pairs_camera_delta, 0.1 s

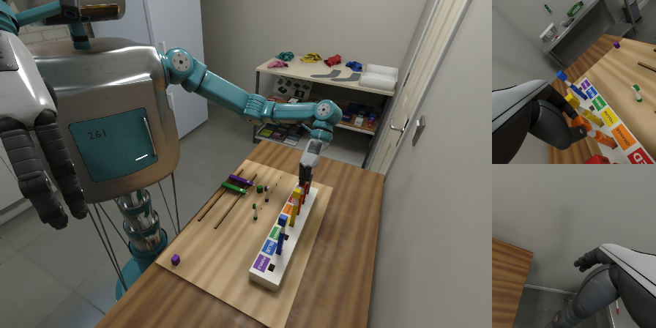R -195 12 268, -3 79 61, 58 51 -64, 96, tips 15 -12 123, 21 106 124, 4 106 125. L 185 53 813, -4 81 59, 42 -52 74, 4, tips 14 -33 123, 16 -59 125, 7 -45 62. Base. Camera 732, 3 -80 -61

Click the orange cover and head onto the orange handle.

R: position x=+3 y=+0 z=+0 rotation rx=+0.0 ry=-0.1 rz=+0.1 | L: position x=-1 y=+0 z=+0 rotation rx=+0.7 ry=-0.2 rz=+0.4 grip=-4 thumb thumb_x=+4 thumb_y=-27 thumb_z=-12 index index_x=+6 index_y=+28 index_z=-14 middle middle_x=+0 middle_y=+0 middle_z=+0 | base forward=+0 left=+0 turn_left=+0.0
